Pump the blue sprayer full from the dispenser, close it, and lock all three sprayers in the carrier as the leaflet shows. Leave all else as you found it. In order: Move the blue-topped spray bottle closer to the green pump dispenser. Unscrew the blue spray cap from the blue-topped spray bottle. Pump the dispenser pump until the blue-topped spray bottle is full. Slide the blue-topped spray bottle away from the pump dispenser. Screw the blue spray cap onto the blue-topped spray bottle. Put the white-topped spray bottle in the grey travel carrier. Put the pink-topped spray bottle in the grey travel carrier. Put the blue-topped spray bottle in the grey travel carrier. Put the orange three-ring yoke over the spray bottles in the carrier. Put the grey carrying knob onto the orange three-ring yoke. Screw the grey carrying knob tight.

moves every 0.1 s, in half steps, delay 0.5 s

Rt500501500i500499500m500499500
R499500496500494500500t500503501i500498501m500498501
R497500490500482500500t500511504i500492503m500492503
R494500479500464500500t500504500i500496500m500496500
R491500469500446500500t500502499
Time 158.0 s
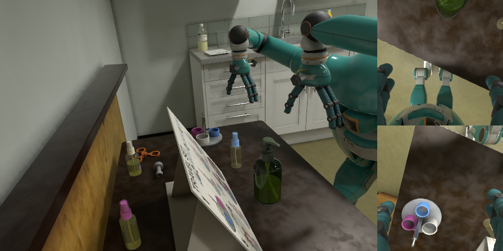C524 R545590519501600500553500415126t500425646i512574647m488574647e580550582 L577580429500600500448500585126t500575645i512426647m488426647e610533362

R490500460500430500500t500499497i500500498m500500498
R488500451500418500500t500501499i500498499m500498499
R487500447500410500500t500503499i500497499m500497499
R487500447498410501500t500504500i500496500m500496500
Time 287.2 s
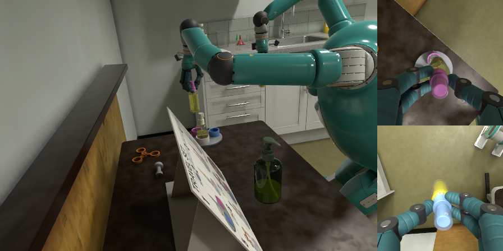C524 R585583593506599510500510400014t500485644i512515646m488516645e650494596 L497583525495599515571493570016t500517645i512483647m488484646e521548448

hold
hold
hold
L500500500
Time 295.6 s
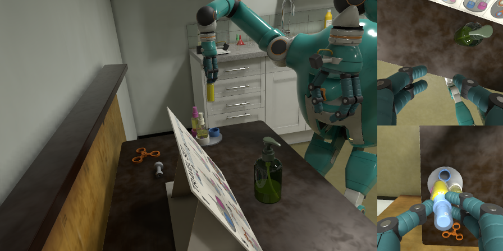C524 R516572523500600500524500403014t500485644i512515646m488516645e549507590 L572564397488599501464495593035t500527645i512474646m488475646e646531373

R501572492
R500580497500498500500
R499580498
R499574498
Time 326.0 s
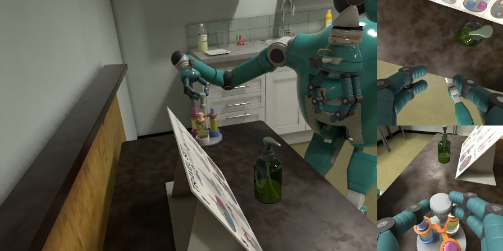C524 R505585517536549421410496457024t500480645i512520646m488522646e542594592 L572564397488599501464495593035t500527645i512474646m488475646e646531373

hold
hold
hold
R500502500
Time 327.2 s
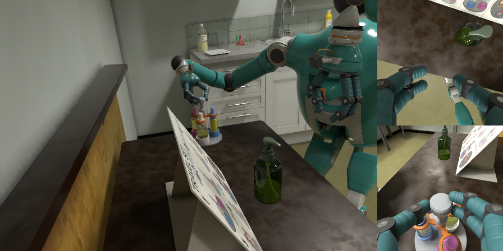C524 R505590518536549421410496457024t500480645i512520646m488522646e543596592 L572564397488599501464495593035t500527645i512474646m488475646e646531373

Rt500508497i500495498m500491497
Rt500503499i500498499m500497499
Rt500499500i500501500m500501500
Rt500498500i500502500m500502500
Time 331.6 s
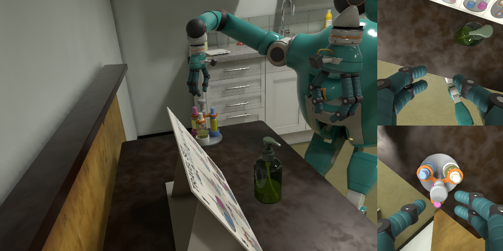C524 R505581516500600501441501419040t500471646i512528647m488528646e534519584 L572564397488599501464495593035t500527645i512474646m488475646e646531373

R504544502500496500500i500499500e486540511
R501538502e494522505
R501526502t500505500i500496500m500496500e500506503
Rt500512500i500489500m500489500e501500502
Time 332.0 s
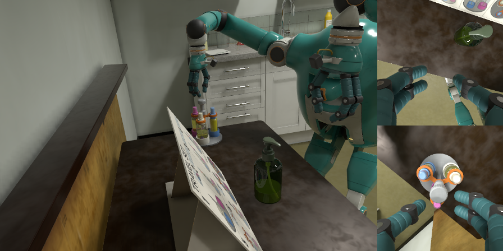C524 R505583516500600501443501418039t500471646i512528647m488528647e533522585 L572564396488599501464495593035t500527645i512474646m488475646e646531373

Rt500509497i500493498m500494498
Rt500503500i500497500m500498500
Rt500507497i500495498m500494498
R500500500t500520493i500486496m500484496
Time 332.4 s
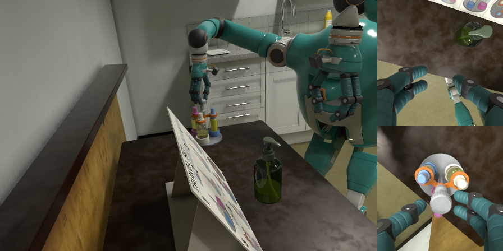C524 R506590517500600501444501417037t500472646i512526647m488526647e531528586 L572564397488599501464495593035t500527645i512474646m488475646e646531373

Rt500531485i500477491m500475491
Rt500533482i500475489m500473489
R500500500500508500500
R499502498498550501500t500531483i500476490
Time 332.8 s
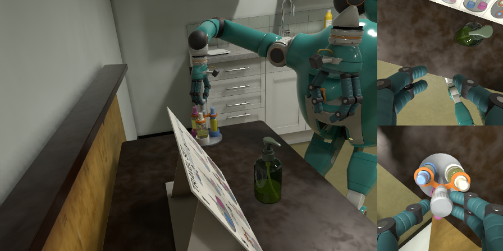C524 R506591517500600501444500417026t500479646i512521646m488522647e531527586 L572564397488599501464495593035t500527645i512474646m488475646e646531373

R499506498497592500500
R499508498497612500500
R499508498498618501500
R499508498498618501500
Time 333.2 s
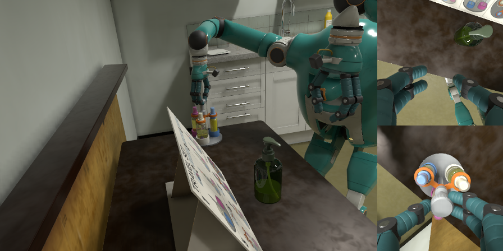C524 R506591517500600501442500418022t500481645i512519646m488521646e531527586 L572564397488599501464495593035t500527645i512474646m488475646e646531373

R500508500497620500500
R498508501497620500500
R498508501497620500500
R500508500497618500500e510468487
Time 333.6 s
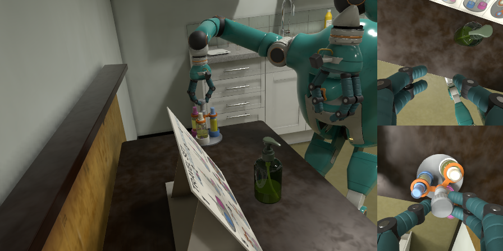C524 R506591516499600501402499481021t500481645i512519646m488521646e532525586 L572564397488599501464495593035t500527645i512474646m488475646e646531373

R500508500497620500500e513460485
R500508500497620500500
R501508502497620500500
R501508502497618500500
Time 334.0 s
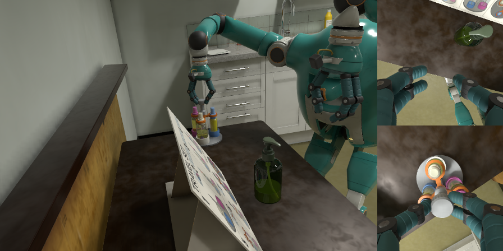C524 R506591516499600500422499563021t500482645i512519646m488521646e532522585 L572564396488599501464495593035t500527645i512474646m488475646e646531373

R501508502497620500500
R503508500497618500500e520454470
R503506500497620500500
R503506500496618501500
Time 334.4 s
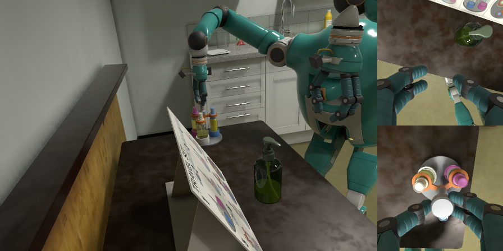C524 R505591516499600501499499600021t500482645i512519646m488521646e536513581 L572564397488599501464495593035t500527645i512474646m488475646e646531373

R502508499497616502500e513476480
R502508499498612501500e502494496
R502508499496614501500e498502501
R502508499497614502500e503496498
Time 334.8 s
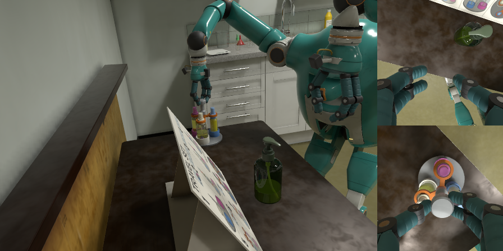C524 R505591516500600501576499565021t500481645i512519646m488521646e540504575 L572564397488599501464495593035t500527645i512474646m488475646e646531373

R503508498498614501500e504494495
R502508499498614501500e500498497
R502508499497614502500e498500501
R502508499497612502500e502494496
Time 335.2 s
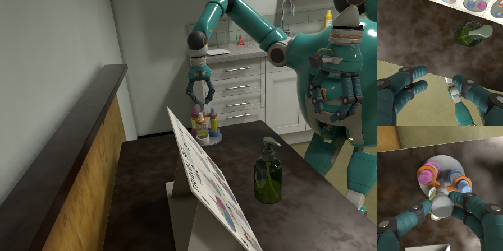C524 R505591517500600501599500486021t500481645i512519646m488520646e541501573 L572564397488599501464495593035t500527645i512474646m488475646e646531373

R502508499498612501500e504490489
R500506497500590500500t500517493i500488496m500486495e503492488
R500506497500544500500t500501500i500499500m500499500
Rt500499500i500502500m500501500
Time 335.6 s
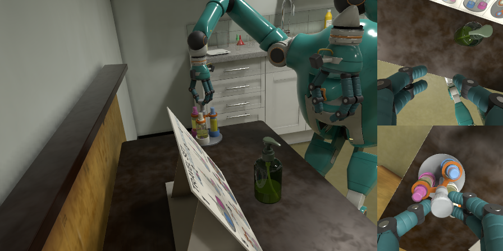C524 R505591517500600500556501417021t500481645i512519646m488520646e542501573 L572564397488599501464495593035t500527645i512474646m488475646e646531373

Rt500498500i500503500m500503500e495506504
Rt500498499i500504500m500504500
Rt500496499i500506500m500506500
Rt500495500m500504500
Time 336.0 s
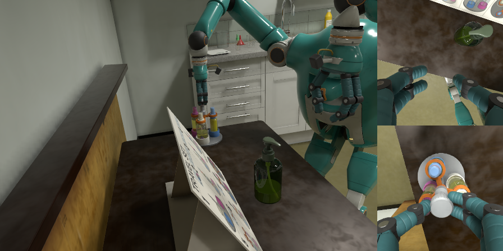C524 R506592517500600501499501400023t500479645i512519646m488520646e543499572 L572564397488599501464495593035t500527645i512474646m488475646e646531373

Ri500504501
hold
hold
R498500501500474500500e491520517
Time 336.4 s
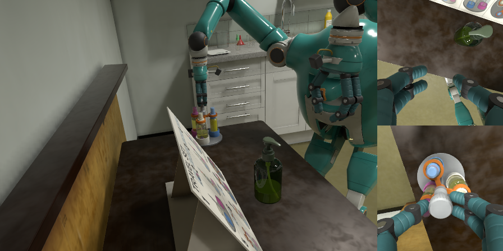C524 R506592517500600501498501400030t500476645i512523646m488524646e542500572 L572564397488599501464495593035t500527645i512474646m488475646e646531373

R498498501502428499500
R498500501502394499500
R497500500502384499500
R499500498502382499500
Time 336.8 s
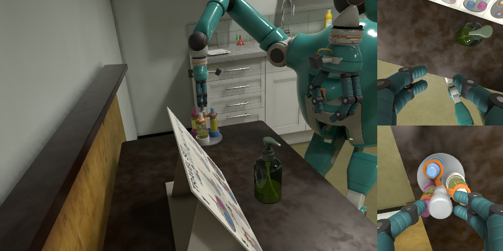C524 R506592517500600501498501400037t500472645i512527647m488526646e542500572 L572564397488599501464495593035t500527645i512474646m488475646e646531373

R499500498503382500500
R500500497503382500500
R502500499504386499500
R500500500504386499500
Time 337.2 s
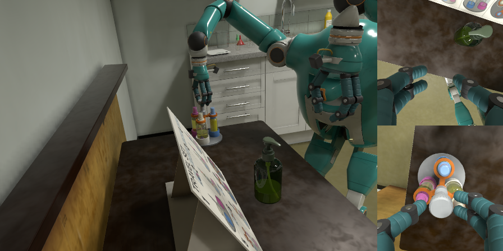C524 R505592517500600500562500421037t500472645i512527647m488526646e538509579 L572564397488599501464495593035t500527645i512474646m488475646e646531373

R500500500502384499500
R502500499502382499500
R502500499503382500500
R502500499503382500500
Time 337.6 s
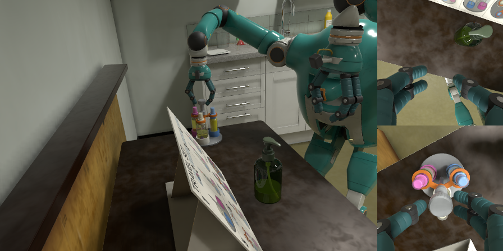C524 R505592516500600500600500496037t500472645i512527647m488526646e534517583 L572564397488599501464495593035t500527645i512474646m488475646e646531373

R502500499503382498500
R502500499503382498500
R503498500503382500500
R503500500502382499500
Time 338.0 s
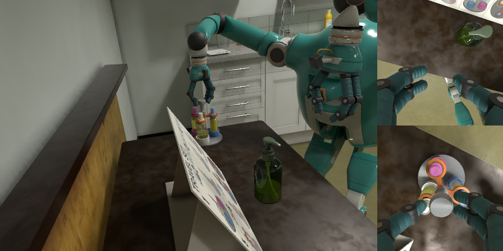C524 R505592516500600500567500574037t500472645i512527647m488526646e532523585 L572564397488599501464495593035t500527645i512474646m488475646e646531373

R500500500502382499500
R501500502502382499500
R501500502502382499500
R501498502502380499500
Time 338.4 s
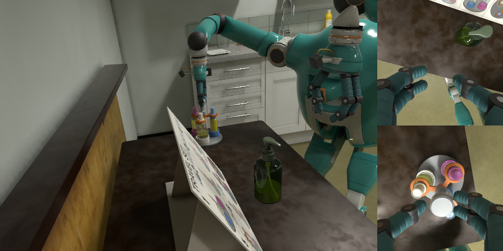C524 R506592516500600501486499599037t500472645i512527647m488526646e532524585 L572564396488599501464495593035t500527645i512474646m488475646e646531373

R501498502502382499500
R500500500503382500500
R498500501503380500500
R500500503502380499500
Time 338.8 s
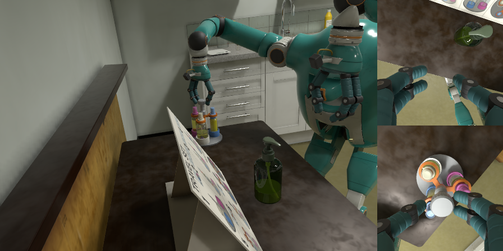C524 R506592516500600501415500552037t500472645i512527647m488526646e531526586 L572564397488599501464495593035t500527645i512474646m488475646e646531373

R498500501502380499500
R498500501502406499500
R500498500502452499500
R500500500500484500500
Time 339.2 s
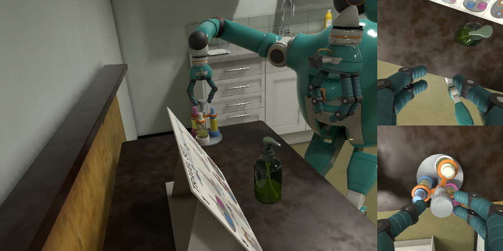C524 R506591516500600501405500468037t500472645i512527647m488526646e531527586 L572564397488599501464495593035t500527645i512474646m488475646e646531373

hold
hold
Rt500501500i500498499
Rt500508498i500493498m500494499
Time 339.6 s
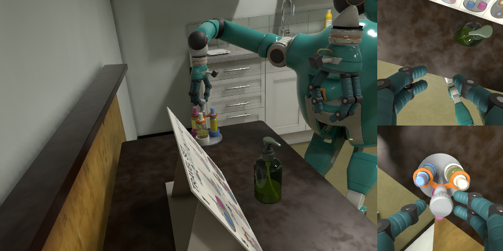C524 R506591517500600500445500417037t500472645i512527647m488526646e531528586 L572564397488599501464495593035t500527645i512474646m488475646e646531373

R500498500t500502500i500498500m500499500
Rt500509498i500493499m500493499
Rt500502501i500497501m500497501
Rm500497501
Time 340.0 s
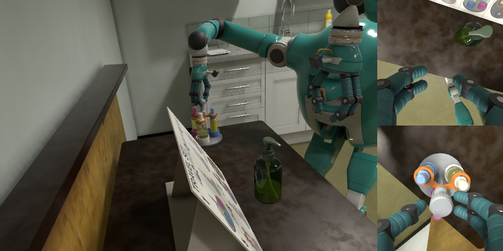C524 R506591517500600500446500416037t500472645i512527647m488526646e531528587 L572564397488599501464495593035t500527645i512474646m488475646e646531373

Rt500501500i500499500m500499500
Rt500514494i500489496m500489496
Rt500526488i500480492m500480492
Rt500530484i500477490m500476490
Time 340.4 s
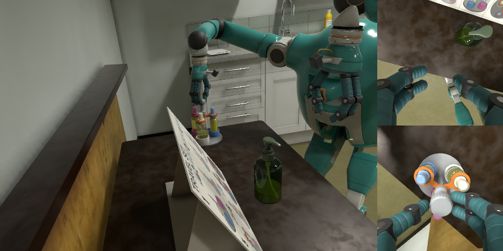C524 R506591517500600500446500416026t500478644i512521646m488522646e531528587 L572564397488599501464495593035t500527645i512474646m488475646e646531373

R500502500500522500500t500529486
R502504499500568500500t500529485i500477490m500476490
R500506497498602501500
R499508498498614501500
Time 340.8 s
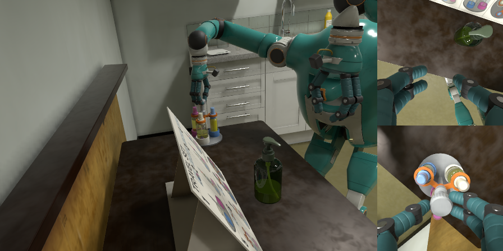C524 R506591517500600500446500416023t500480644i512519646m488520646e531528587 L572564397488599501464495593035t500527645i512474646m488475646e646531373

R500508500497620500500
R500508500497618500500
R499508498497618500500
R500508500498618501500
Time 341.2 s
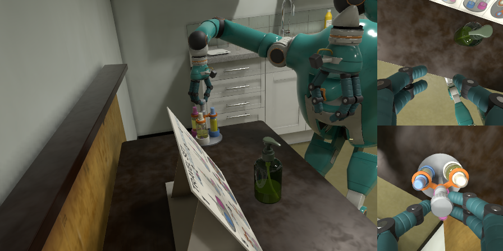C524 R506591516500600501416500446022t500481644i512519645m488520645e531527586 L572564397488599501464495593035t500527645i512474646m488475646e646531373

R500508500498620501500e500496497
R500508500497618500500e499500498
R500508500497618500500e499498498
R500508500497618500500e500494497
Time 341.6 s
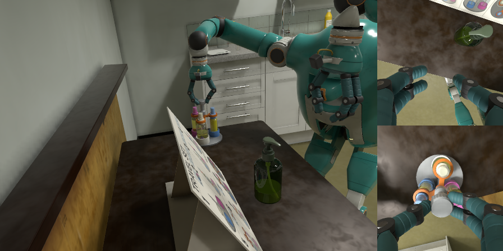C524 R506591516500600500405500530021t500481643i512519645m488520645e531525586 L572564397488599501464495593035t500527645i512474646m488475646e646531373

R500508500497618500500e502494499
R501508502497618500500e502496499
R501508502497618500500
R501508502497618500500
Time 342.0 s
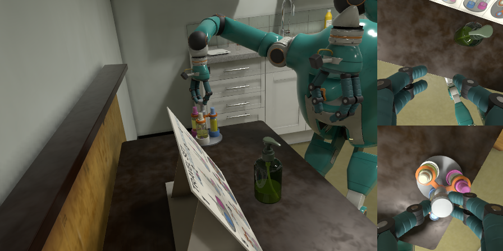C524 R505591516499600501462499593021t500481643i512519645m488520645e532524585 L572564397488599501464495593035t500527645i512474646m488475646e646531373

R501508502497618500500
R503508500498618501500
R503508500498618501500e510472490
R503508500497618502500e514466489
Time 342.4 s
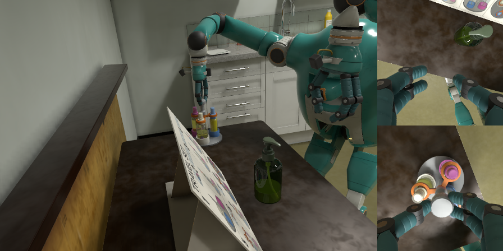C524 R505591516500600501547500588021t500481643i512519645m488520645e532522584 L572564397488599501464495593035t500527645i512474646m488475646e646531373

R502508499497618502500
R502508499497618500500
R502506499497618500500
R502508499498616501500
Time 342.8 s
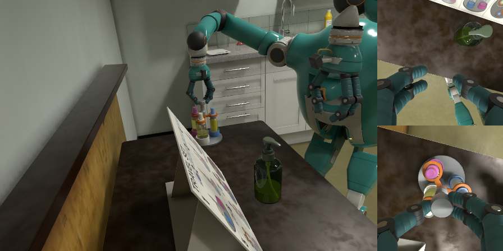C524 R505592516500600501598500521021t500481643i512519645m488520645e534518583 L572564397488599501464495593035t500527645i512474646m488475646e646531373

R502508499497618502500
R502508499497618502500
R500506497498598501500t500517493i500487496m500487496
R500506497500552500500t500502500i500499500m500499500e505488486
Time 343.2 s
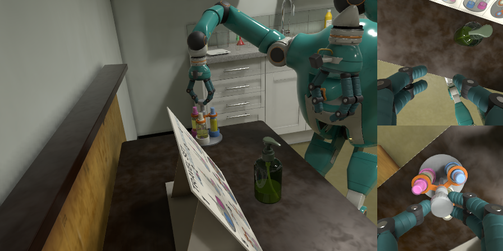C524 R505592517500600501579500439021t500481644i512518645m488520645e537510579 L572564397488599501464495593035t500527645i512474646m488475646e646531373

R499506498t500499500i500501500m500501500
R499506498499502498500t500498500i500503500m500503500
Rt500498499i500504500m500504500
hold
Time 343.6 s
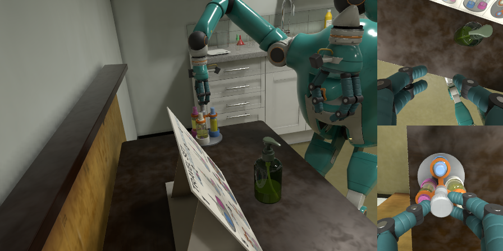C524 R506592517500600501510501400022t500480644i512518645m488520645e542500573 L572564397488599501464495593035t500527645i512474646m488475646e646531373

R500500500
hold
R498500501501478502500e491518517
R498500501503432500500
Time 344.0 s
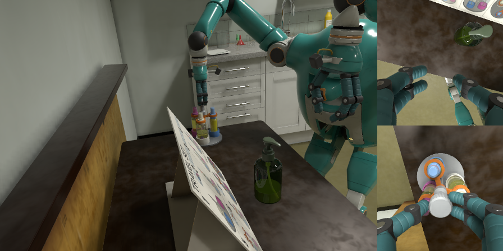C524 R506592517500600500502500400028t500476644i512521645m488522645e542501573 L572564397488599501464495593035t500527645i512474646m488475646e646531373

R498500501502396499500
R497500500502384499500t500499501i500502501
R499500498502382499500t500498502i500503501m500502501
R499500498503382500500t500497502i500504501
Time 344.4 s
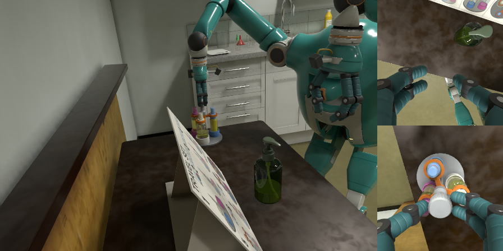C524 R506592517500600501509501400031t500476643i512522645m488524645e541502574 L572564396488599501464495593035t500527645i512474646m488475646e646531373

R500500500503382500500m500502501
R502500499504384499500
R500500497503382498500t500499500m500501500
R502500499502382499500
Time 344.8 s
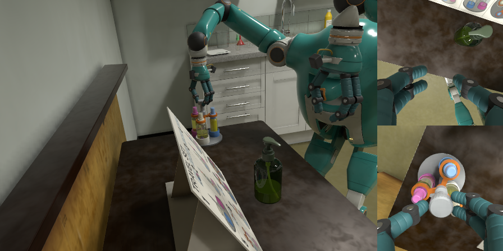C524 R505592516500600500579500439032t500475644i512524646m488524645e536512581 L572564397488599501464495593035t500527645i512474646m488475646e646531373

R502500499502382499500m500501500
R502500499503380500500
R502500499503382500500
R502500499502382499500
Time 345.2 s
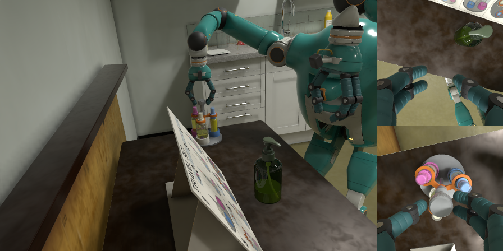C524 R505592516500600501598500522036t500473645i512526646m488526646e533519583 L572564397488599501464495593035t500527645i512474646m488475646e646531373

R500500500502382499500
R500498500502384499500
R503500500503382500500
R503500500503380500500
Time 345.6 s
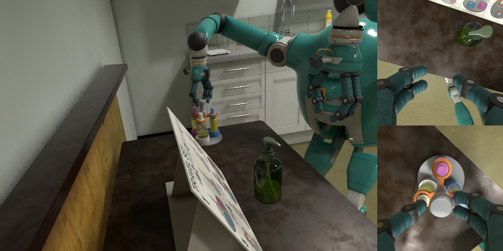C524 R506592516500600500545500589037t500472645i512526646m488527646e532523585 L572564397488599501464495593035t500527645i512474646m488475646e646531373

R503500500502380499500
R501500502503382498500
R500500503502382499500
R498498501502382499500
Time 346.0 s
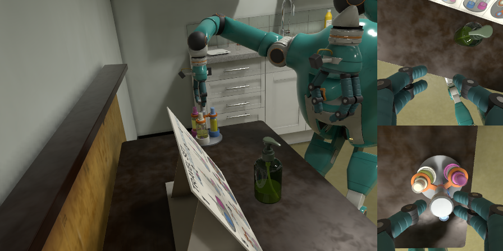C524 R506592516500600500461499592037t500472645i512526646m488527646e532524585 L572564397488599501464495593035t500527645i512474646m488475646e646531373

R500498500502380499500
R501498502503382500500
R501500502503380500500
R498500501502382499500
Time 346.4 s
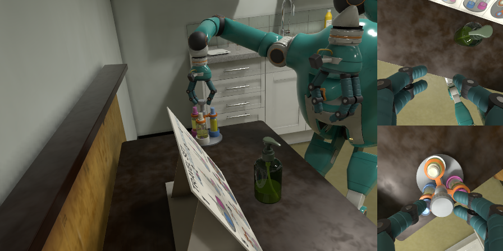C524 R506592516500600501404500529037t500472645i512526646m488527646e531526586 L572564397488599501464495593035t500527645i512474646m488475646e646531373

R498500501502402499500
R498500501502450499500
hold
R500500500500498500500
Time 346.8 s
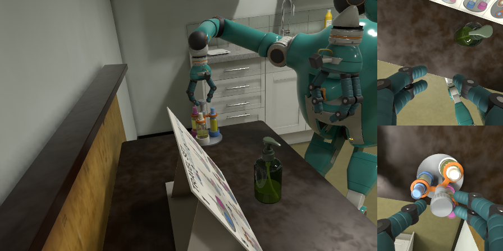C524 R506591516500600500417500444037t500472645i512526646m488527646e531527586 L572564397488599501464495593035t500527645i512474646m488475646e646531373

hold
hold
Rt500501500m500499500
Rt500508498i500495499m500494499
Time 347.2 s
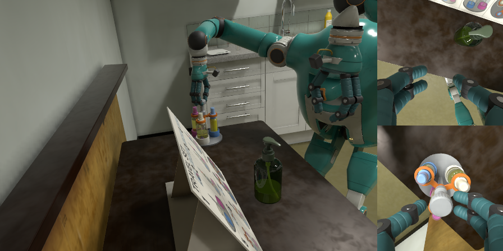C524 R506591517500600501450501414037t500472645i512526646m488527646e531526586 L572564397488599501464495593035t500527645i512474646m488475646e646531373

Rt500502500i500499500m500499500
Rt500509498i500493499m500493499
Rt500503501i500496501m500496501
Ri500492501
